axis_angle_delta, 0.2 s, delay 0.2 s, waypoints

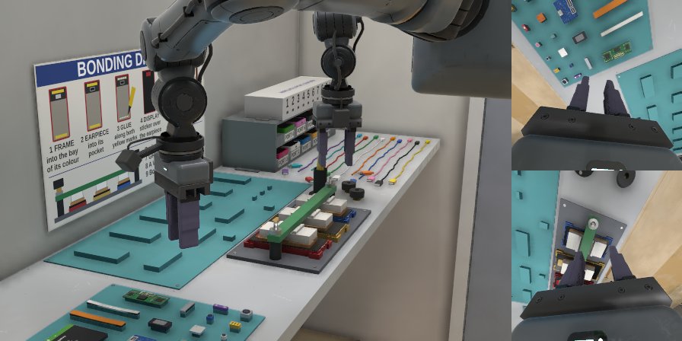R 286 -122 121, 0 0 -100, -85 -52 0, 46. L 361 380 113, 0 0 -100, 82 -57 0, 30. Base. Camera -133 1186 476, 40 -87 -27, -91 -42 0

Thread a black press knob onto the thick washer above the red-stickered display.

right position: -0.7 -9.1 -2.5; rotation: -0.47 0.51 -0.72 0.7
left position: 0.0 0.0 0.0; rotation: -0.03 -0.39 0.92 0.2
base: 0.1 0.0 0.0
